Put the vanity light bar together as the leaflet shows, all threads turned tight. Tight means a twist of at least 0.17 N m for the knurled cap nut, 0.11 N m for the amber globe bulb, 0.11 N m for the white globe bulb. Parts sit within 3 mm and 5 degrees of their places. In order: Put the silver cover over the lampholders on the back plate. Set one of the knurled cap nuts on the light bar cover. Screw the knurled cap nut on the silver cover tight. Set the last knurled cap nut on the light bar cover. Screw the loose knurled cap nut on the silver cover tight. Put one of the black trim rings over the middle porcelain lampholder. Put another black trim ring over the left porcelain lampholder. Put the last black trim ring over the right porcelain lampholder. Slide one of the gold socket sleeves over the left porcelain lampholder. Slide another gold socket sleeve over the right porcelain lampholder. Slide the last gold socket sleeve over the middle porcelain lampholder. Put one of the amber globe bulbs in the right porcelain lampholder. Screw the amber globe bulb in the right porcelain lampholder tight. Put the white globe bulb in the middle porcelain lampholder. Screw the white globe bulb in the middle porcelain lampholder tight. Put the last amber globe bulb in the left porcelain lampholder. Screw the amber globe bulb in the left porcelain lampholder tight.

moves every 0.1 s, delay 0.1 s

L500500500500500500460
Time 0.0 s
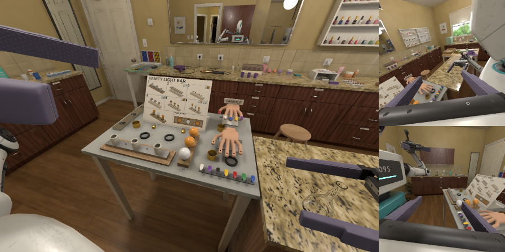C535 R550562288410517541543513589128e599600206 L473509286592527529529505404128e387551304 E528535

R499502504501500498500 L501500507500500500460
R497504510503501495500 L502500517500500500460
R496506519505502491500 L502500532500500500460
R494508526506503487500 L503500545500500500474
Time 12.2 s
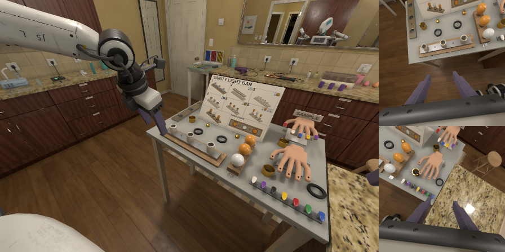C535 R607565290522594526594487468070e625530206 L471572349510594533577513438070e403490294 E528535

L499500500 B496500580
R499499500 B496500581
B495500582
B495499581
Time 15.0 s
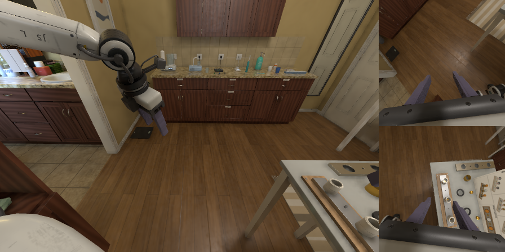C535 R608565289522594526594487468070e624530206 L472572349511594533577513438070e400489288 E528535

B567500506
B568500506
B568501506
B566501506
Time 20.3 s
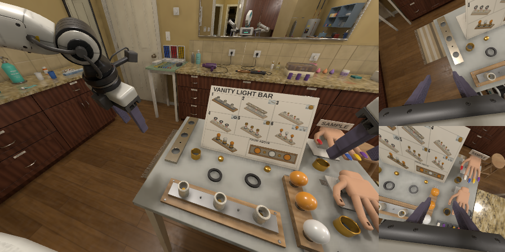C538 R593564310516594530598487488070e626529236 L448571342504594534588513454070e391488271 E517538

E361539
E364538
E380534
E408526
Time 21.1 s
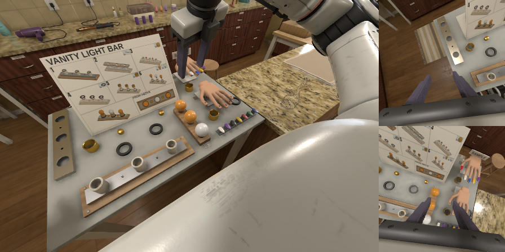C552 R501559355488594532574487566070e578524331 L380566268477594525593513536070e396483178 E468552

hold
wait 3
L498500499
L494498498501498500500
L489495497503496500500
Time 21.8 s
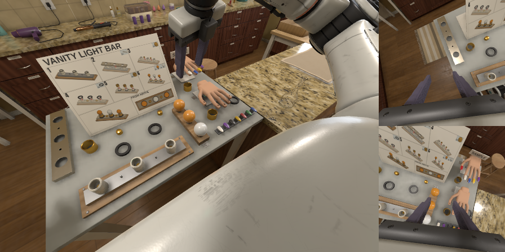C552 R500559355488594532574487566070e578524331 L379566266477594525592513537070e396483177 E468552

L483493495504494499500
L476492492506492499500
L471491489507490499500
L468492487508489498500e494521477
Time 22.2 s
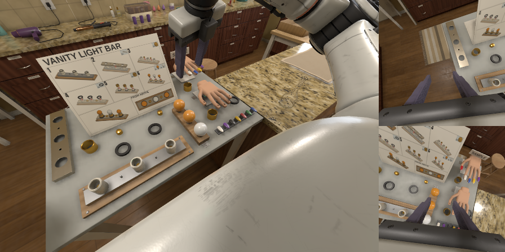C552 R500559355488594532574487566070e578524331 L371562264475592530588509547070e395487171 E468552

L466494485508488497500e492527476
L464498483509487496500e492531476
L464503482509487494500e492534477
L466509483509487493500e492536481
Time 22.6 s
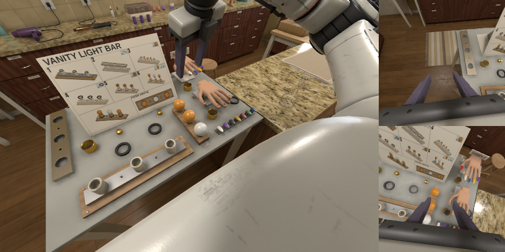C552 R500559355488594532574487566070e578524331 L357560258474589536579498561070e392498160 E468552

L469516486508487493500e490542486
L474523492508489492500e488546493
L479528500507491490500e488547498
L486532508506493489500e486548507
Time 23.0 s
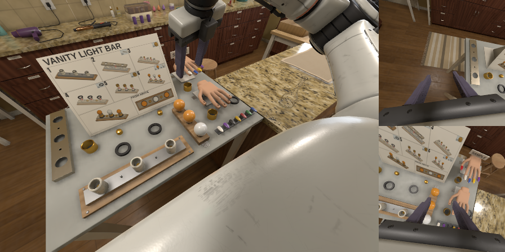C552 R500559355488594532574487566070e578524331 L343568252479587545564477573070e388517154 E468552

L492535517505495490500
Re500501500 L499536528503497491500e485544524
L506534537502500491500e485541533
L512527547501503493500e486534541
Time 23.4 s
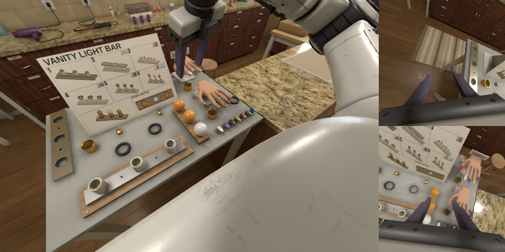C552 R500559355488594532574487566070e578524331 L341584262490586550555463575070e381538160 E468552

L517523551499505495500e488525545
L521516554498506498500e489516551
L524510555497507500500e492509552
L525503554496508502500e495502553
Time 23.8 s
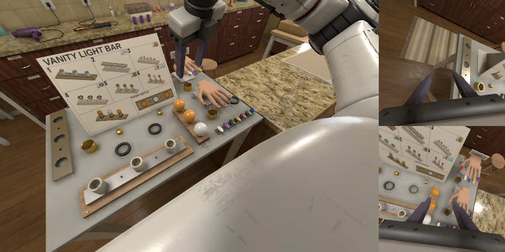C552 R500559355488594532574487566070e577524331 L347592282500587549557460572070e376549181 E468552

L524497551496508505500e498496551
L524494547495508507500e501491549
L523492542495509509500e503485546
L521490537495509510500e505482541
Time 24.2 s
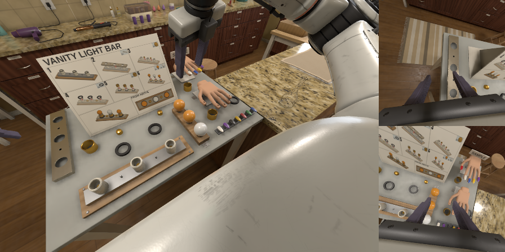C552 R500559355488594532574487566070e577524331 L360592307499591541570471566070e375548204 E468552

L518488532496508511500e506480536
L514487527496506511500e508482533
L510486523496505511500e509483527
L508486518497504510500e508483522
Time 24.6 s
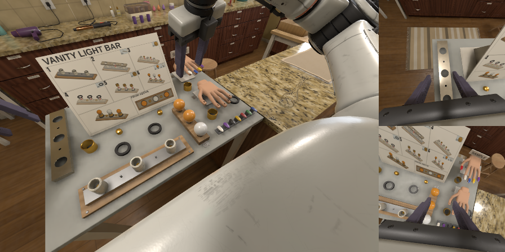C552 R500559355488594532574487566070e577524331 L367586320488593535580488559070e378540221 E468552

L506488514498503508500e508487516
L504490510499503506500e505489511
L502494506499502504500
L501497503
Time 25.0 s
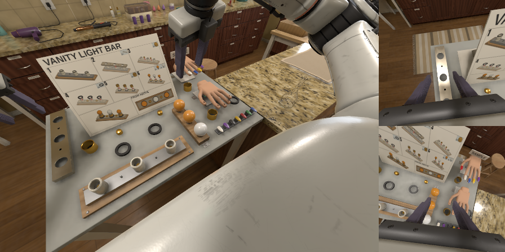C552 R500559355488594532574487566070e577524331 L369582326479592533584499555070e381534229 E468552

hold
hold
R493508501498500499479 L500510500500500500512
R486517503497500499500 L500522500
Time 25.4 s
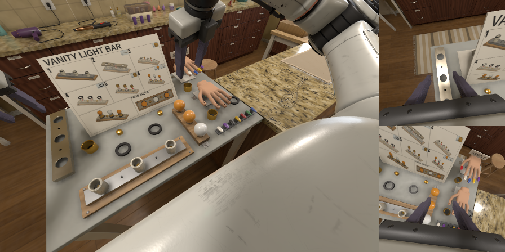C552 R499560355488594532574487566070e577524331 L369582326479592533584500555070e382533230 E468552

R476527505495500498500 L499536501
R470534506493500497500 L499545501
R467538507492500497500 L499549500
R466539507492500498500 L500547500
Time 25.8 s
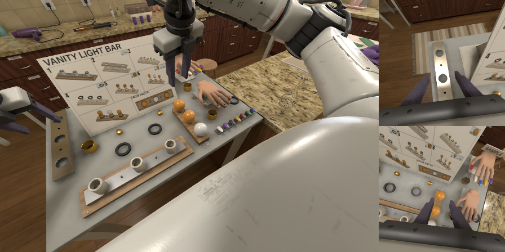C552 R488573357492597523573490567049e568528334 L369599326479592533584500555082e381540229 E468552

R466540507492500498500 L500539500
R467541506492500497500 L500529500
R469542506492500497500 L500520500
R471541505493500498500 L500513500501500500467
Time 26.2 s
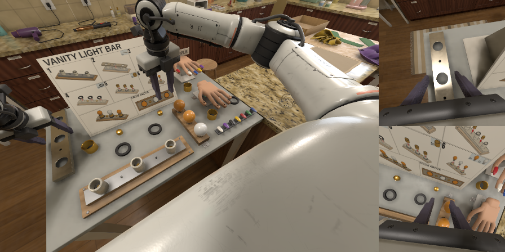C552 R476588360496599511573495568049e550534336 L369613326479592533584500555082e382547229 E468552

R478539504494500498500 L500506501
R485535503495500498500
R492526502
R497517500
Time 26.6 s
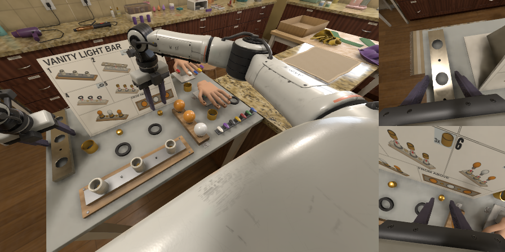C552 R465607362501600500573500568049e535541334 L369617326479592534584500555076e382549229 E468552

R500508500500500501500
hold
hold
hold
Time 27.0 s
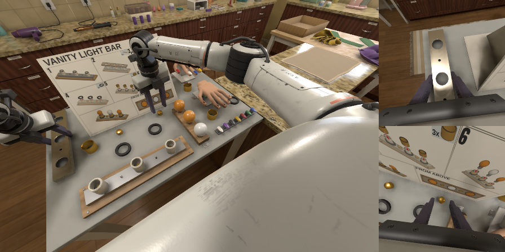C552 R465610362500600500573500568049e535543333 L369617326479592534584500555058e382549229 E468552

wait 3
L501488499499502500500
L501476498498504500500
L502463493497508500500
L505456486497513500500
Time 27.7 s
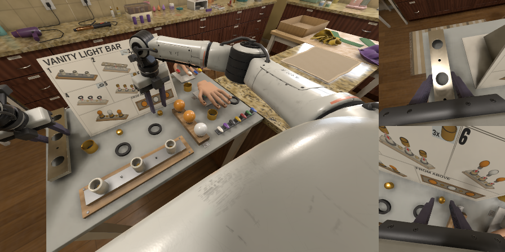C552 R465610362500600500573500568049e535543333 L369614326479592533585500553058e382547229 E468552

L509457475496516500500
L511465464496517499500
L513476456496517499500
L515485451496516499500
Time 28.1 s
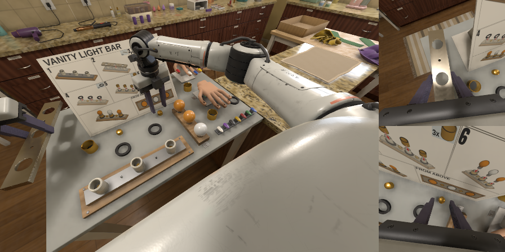C552 R465610362500600500573500568049e535543333 L373594316487594532595503531058e377539219 E468552

L516493449497516498500e491494454
L516497448497517498500
L516500447497517498500
L518500448498517498500
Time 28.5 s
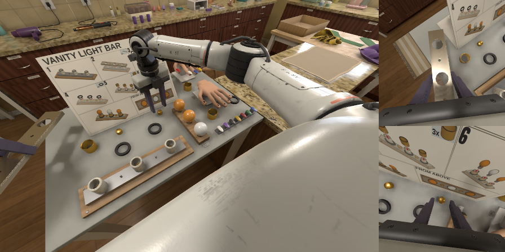C552 R465609362500600500573500568049e535543333 L379589294496595530600502506058e373536199 E468552

L523501450498517498500
L530501454498517499500
L538501462499517498500
L546500470499517498500
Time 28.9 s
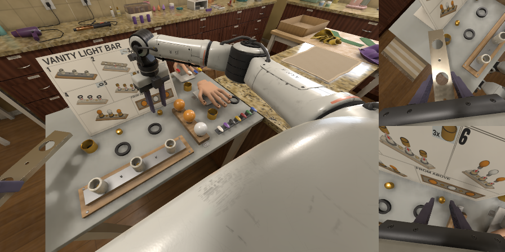C552 R465609362500600500573500568049e535543333 L389589272505596528598501480058e375536180 E468552

L551501482499517498500
L554501494500517498500
L556500503501517497500e495499524
L555500508501517497500e494498533
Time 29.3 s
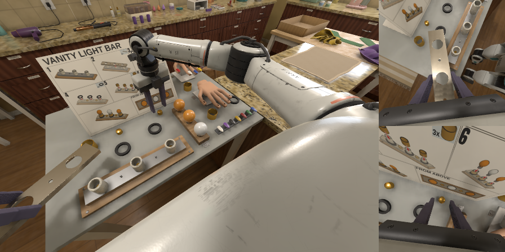C552 R465609362500600500573500568049e535543333 L410589264514596526590499456058e375536177 E468552

L554500511502517497500
L554500513502516497500
L554499513503516497500
L553500513504516498500
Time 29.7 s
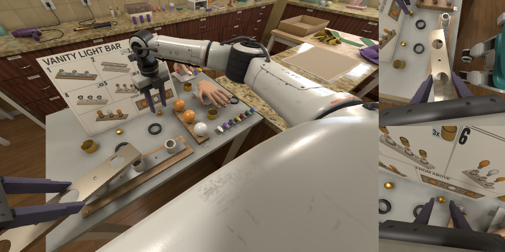C552 R465610362500600500573500568049e535543333 L434590268523594523576497435058e373537194 E468552

L547501512504514498500
L540502509503513497500
L529502507502509498500
L518502504502506499500e504500515
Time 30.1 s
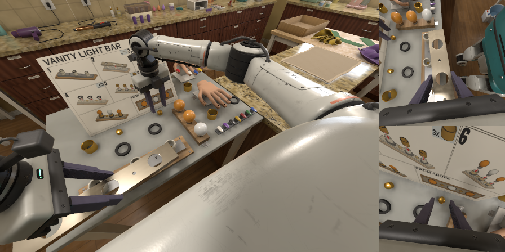C552 R465610362500600500573500568049e535543333 L455590273531593521559499419058e375540213 E468552

L508501502
L502501500
L500500500
hold
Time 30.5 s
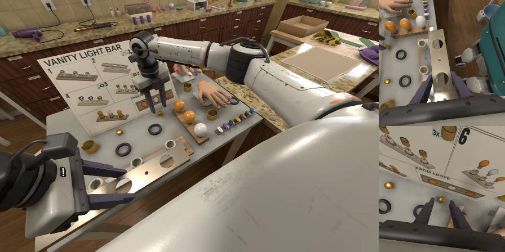C552 R465611362500600500573500568049e535544333 L460592274533592521554500416058e377541218 E468552

hold
L499500510
L499502521
L499505532
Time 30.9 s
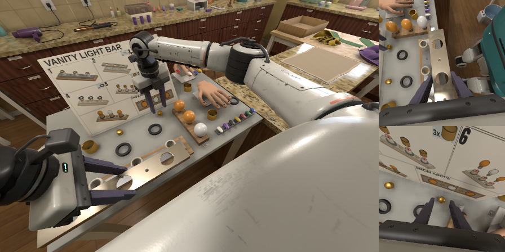C552 R465611362500600500573500568049e535544334 L460592277533592521554500416058e377541219 E468552

L499507539
L499511535
L499515526
L499515515
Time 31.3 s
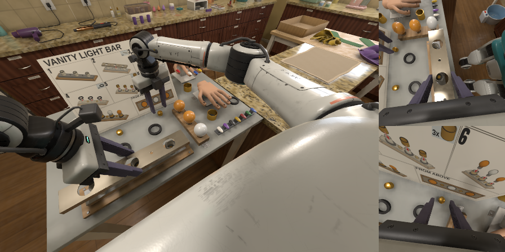C552 R465611362500600500573500568049e535544333 L460597292533592520554499416058e381543228 E468552

L500514505
L500514500
L500514499
L500514500
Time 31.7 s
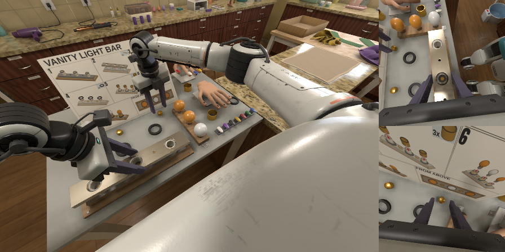C552 R465611362500600500573500568049e535544333 L460603294533592521554500416058e382547230 E468552

L500514500
L500514500
L500514500
L500513500
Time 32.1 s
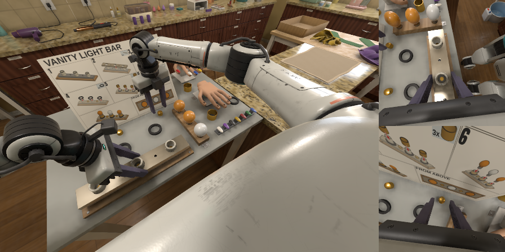C552 R465611362500600500573500568049e535544333 L460610294533592521555500416058e383550229 E468552

L500511499
hold
L500501500
L500500500499500500500
